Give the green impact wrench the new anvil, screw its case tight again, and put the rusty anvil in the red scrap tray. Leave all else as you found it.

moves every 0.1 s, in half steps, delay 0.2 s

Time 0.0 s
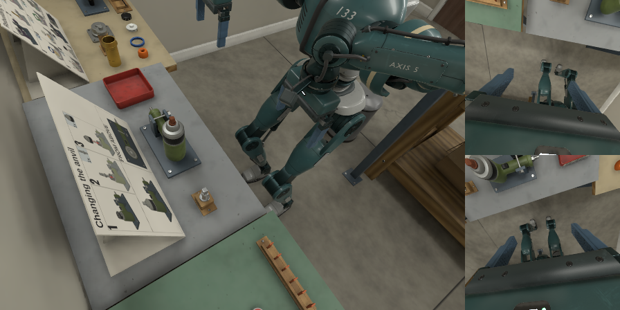C557 R503611419500600500451500587110e493569493 L556621353499600500449500586110e626556326

hold
B504502501
B515505504
B530511508
B543516511
B552519513
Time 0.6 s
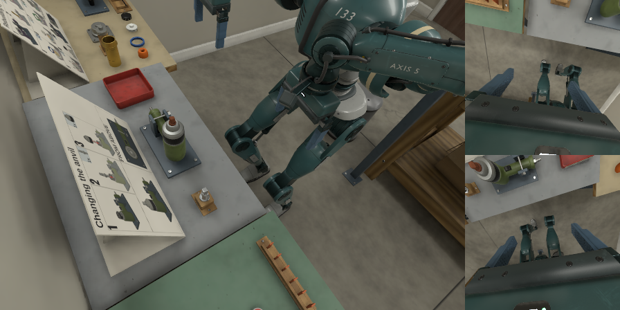C557 R501611416500600500450500587110e491569490 L554620350499600500449500586110e625556324

B555520513
B553519513
B544516511
B533511509
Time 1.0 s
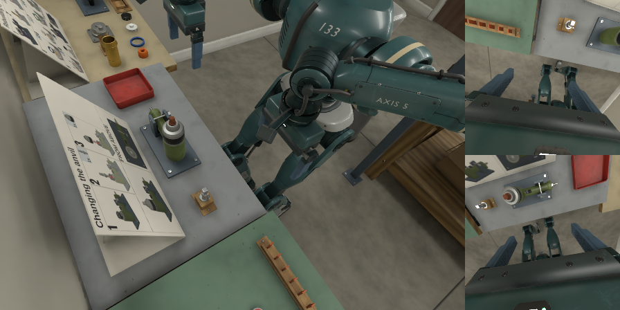C557 R487611394500600500447500585110e476569469 L543621330499600500446500584110e615556308

B518506505
hold
hold
hold
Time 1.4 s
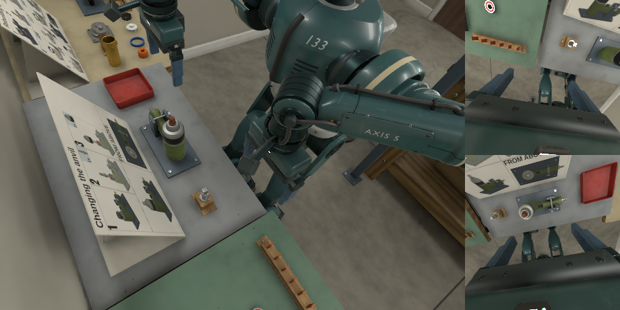C557 R479611381501600500445500584110e465569454 L537621319499600500444499583110e609556297

hold
hold
hold
hold
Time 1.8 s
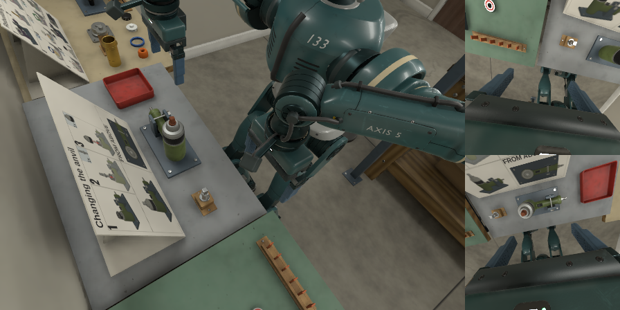C557 R480611382500600500445500584110e466569455 L537621320499600500444500583110e609556297

Le500490507
Le501472522
Le501458533
Le501452538
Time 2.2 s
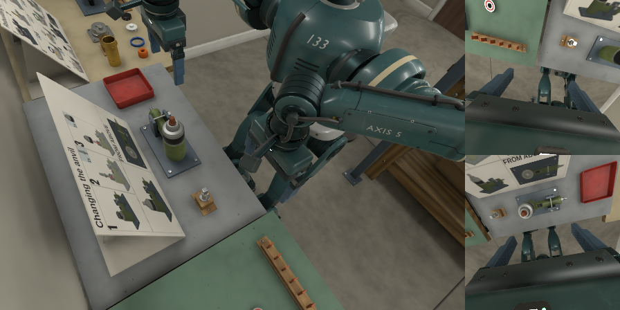C557 R480611382500600500445500584110e465569454 L537621319499600500444500583110e609555298

Le499452541
R500502500500500500460 L500500500500500500468e498456543
R491508516500500500460 L509500496504512509500e528498507
R478516538500500500460 L519500491508528521500e571554465
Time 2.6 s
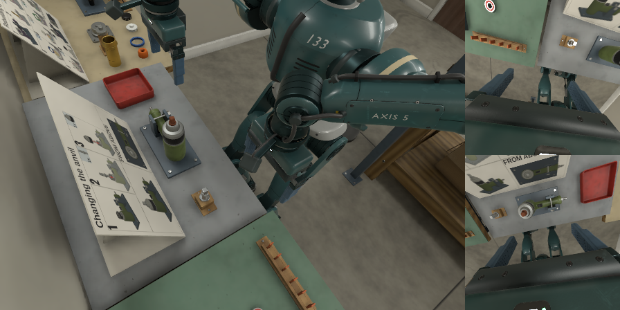C557 R480611382500600500445500584110e465569454 L537621319499600500444500583110e609546305

R464526558500500500460 L528502484510540531500e600594448
R456532571500500500460 L532502482506546536500
R452534578500500500463 L530500485503546539500
R455534576 L529500487501542538500
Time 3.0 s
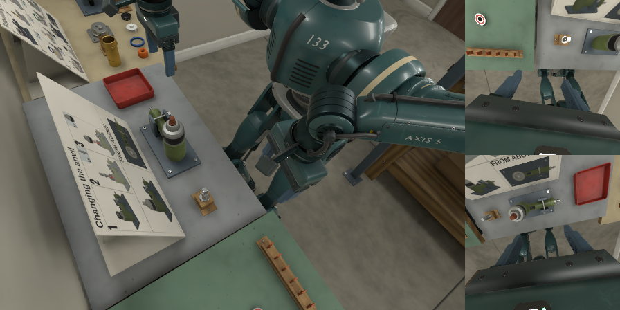C557 R475615391500600500445500584078e464572462 L542621317483598507464488592078e621554302

R459530569 L526500487499538534500
R461528563502498501500e514524564 L523500488496534530500
R460528560e517520559 L520498489494532529500e503688499
R461528563e519522558 L524498486492532533500e502660524
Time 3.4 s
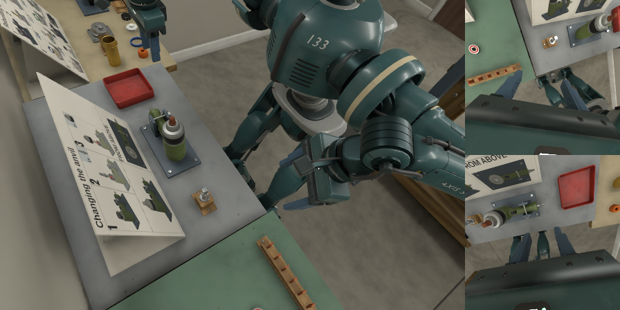C557 R465622406500600500445501584045e465580479 L548621314460590515498482598078e640588295

R457532570 L531500483489536538500e501650545
R459530566 L527498486484540539500
R468522551 L518500492478542538500
R479514532 L499502506468546530500
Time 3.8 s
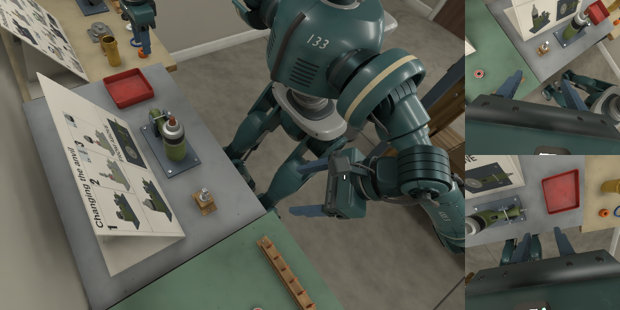C557 R456628420500600500444500583045e469585492 L553620312442578522526492596078e640625299

R492506514 L474506524456554520500
L455508536449556512500e480468467
L451508541453552505500e481440454
L452506539458548501500e488408449
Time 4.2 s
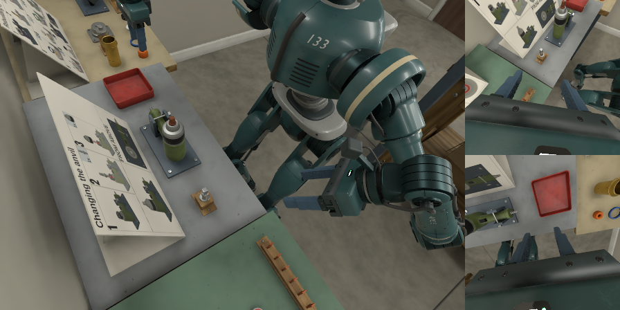C557 R453631426500600500444500583045e472588497 L551621314436573525558524578078e636638304

L456506535463542499500e497392454
L468504527472532500500e498400468
L475504518481524500500e498420480
L480502514486520501500e475470483
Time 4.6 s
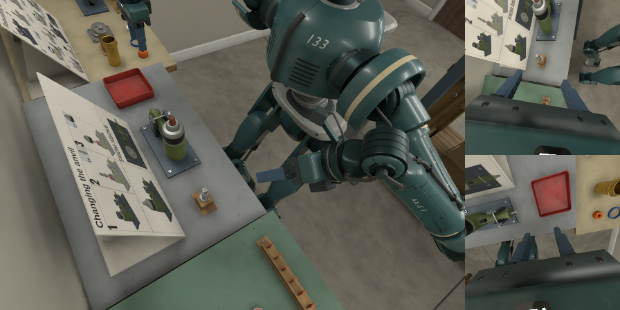C557 R453631426500600500445500583045e472588497 L542622321443579523577541548078e634620294

L478502513484518500500e447514480
L477502515484520500500e430534482
L476504516484522500500
L469506526478532498500
